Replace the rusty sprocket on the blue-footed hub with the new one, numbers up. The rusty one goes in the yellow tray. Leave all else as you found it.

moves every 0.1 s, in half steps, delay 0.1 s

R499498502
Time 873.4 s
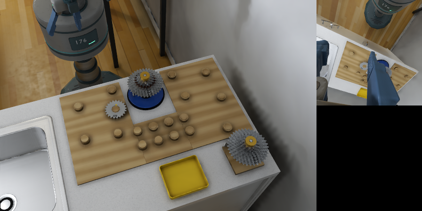C557 R418718481500600501589500547090e389619564

B504502500
B514506500
B527511500
B539516500
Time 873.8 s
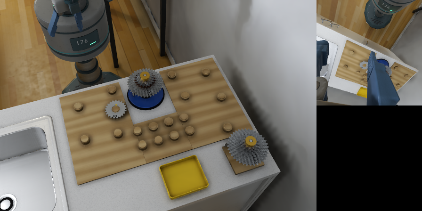C557 R422718478501600500589499547090e394619560

B548520499
B553522499
B554522500
B552521500
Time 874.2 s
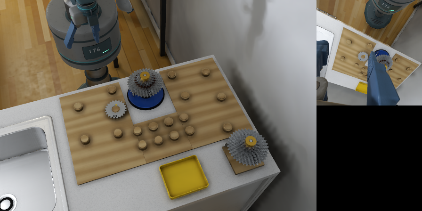C557 R441718462500600501589499546090e413619545

B546519500
B536515500
B523510500
R494496506
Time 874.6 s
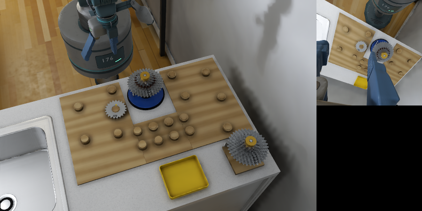C557 R455718451500600501589500546090e426619535

hold
hold
hold
hold
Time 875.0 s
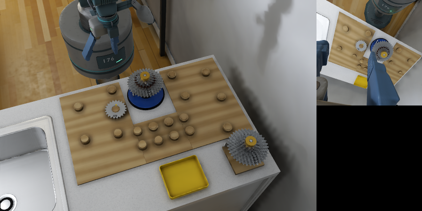C557 R455718451500600501589499546090e426619534

hold
hold
hold
R508504502500510500500
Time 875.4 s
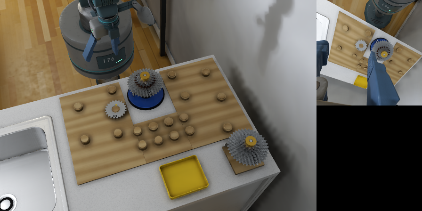C557 R455718451500600501589499546090e426619534

R519510499500522500500
R535518497501540498500
R548526495500556496500
R556532495499566496500
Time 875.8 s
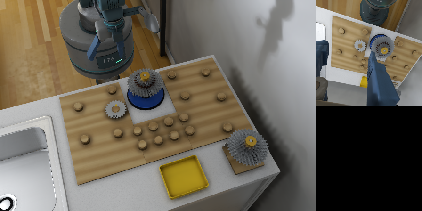C557 R462722450501600501598498519090e429619530

R558534495499570496500
R560532493498570496500
R560532493498570496500
R560534495497570497500
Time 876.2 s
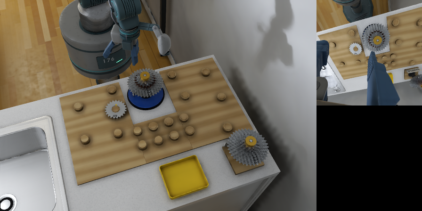C557 R475730448503600500594497466090e434621522

R558536495496570495500
R550544496495562496500
R539552496498548497500
R523548498499528499500
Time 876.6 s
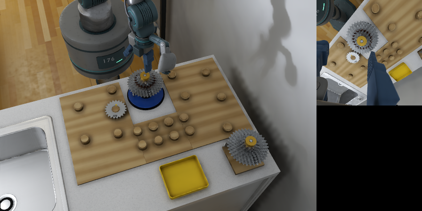C557 R486740447503600496569495428090e441623515

R508534500499512499500
R500514503
R497502503
hold
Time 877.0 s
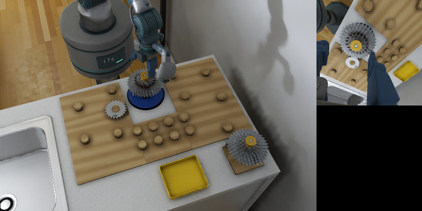C557 R488745447504600496565494424090e443624513

hold
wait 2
R498496503
hold
hold
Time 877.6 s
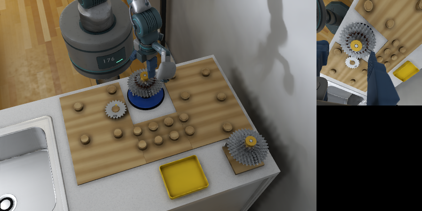C557 R487745447504600495565494424090e443624513

R499496502
hold
hold
R494512508500500500464
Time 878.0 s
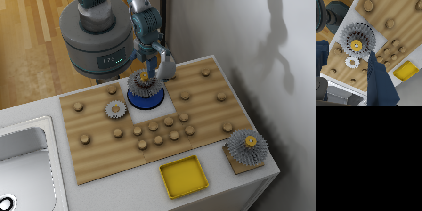C557 R487745447504600495565494424090e443624513

R489530517
R486550524
R486558527
R488544521
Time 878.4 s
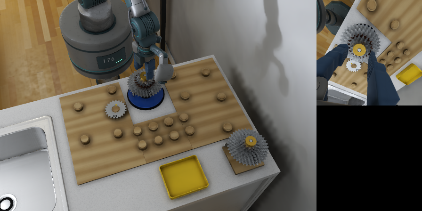C557 R485755451504600495565494424054e444625511

R491524511
R493508505
hold
hold
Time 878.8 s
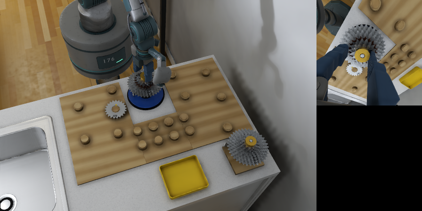C557 R484758452504600495565494424054e445626510

R498498503500500500469
hold
hold
hold
hold
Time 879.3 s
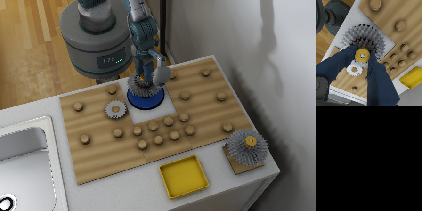C557 R484758452504600495565494424035e445626510

hold
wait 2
R502498507500458500500
R507498513500416500500
R506498517501398501500
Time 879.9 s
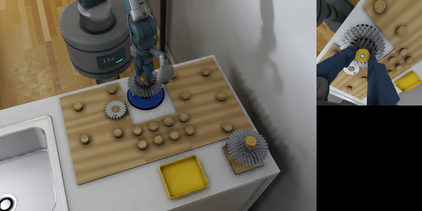C557 R485758453505600496585494447035e445625511

R504498519501396502500
R500498520501398502500
R498498519502406502500
R496498514502442502500
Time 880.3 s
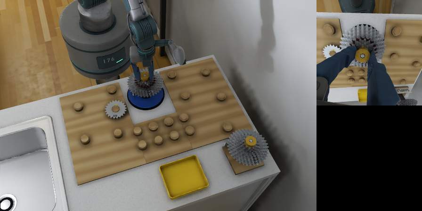C557 R486758456507600501598493520035e445625511

R497498508502480502513
hold
hold
hold
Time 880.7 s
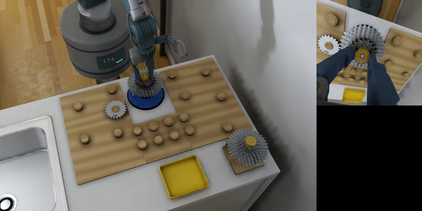C557 R486758457506600502595494529048e445625511

R498496501
R499486502506502500500
R501476504515502500500
R491478502522502502500
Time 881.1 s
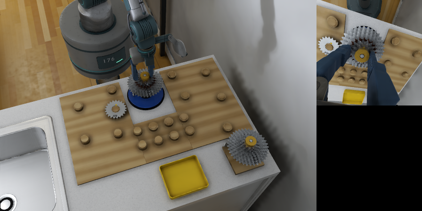C557 R486756458506600507596493528048e444625510

R483488502525500500500
R485500502518500500500
R491508504
R497506503
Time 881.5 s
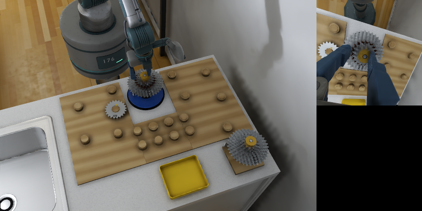C557 R483755458505598520596489527048e445627505

hold
hold
R498502518
R495502530
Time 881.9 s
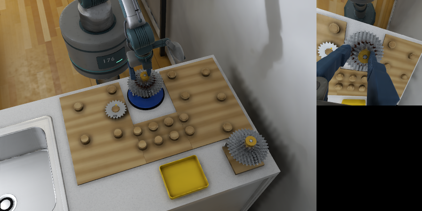C557 R483755458505598519596490527048e445627506

R482504533
R468504521
R464504504
R468504486
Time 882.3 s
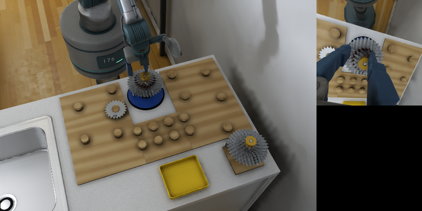C557 R479755462506598519596489527048e442625509

R482504473
R498504467
R515504473
R526504484
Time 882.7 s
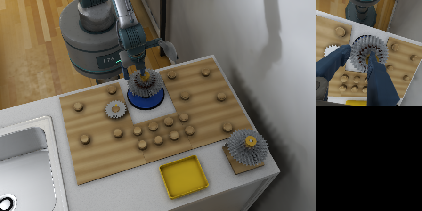C557 R478755456505598520596489527048e443627505

R532504503
R530504519
R515504534
R499504541
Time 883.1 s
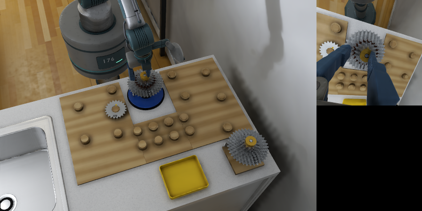C557 R483755458505598519596490527048e445627506

R482504535
R468504521
R464504504
R466504486
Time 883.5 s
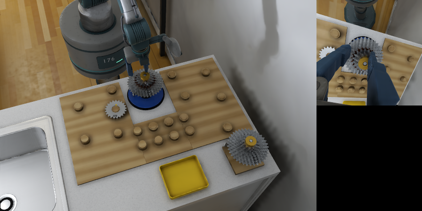C557 R479755462506598519596489527048e442625509

R482504473
R497504469
R515504473
R528504484
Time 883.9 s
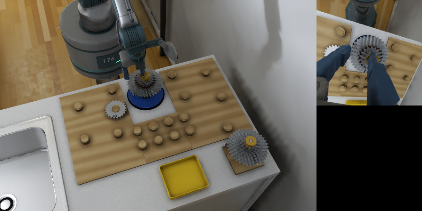C557 R478755456505598520596489527048e443627505

R532504503
R530504519
R515504534
R499504541
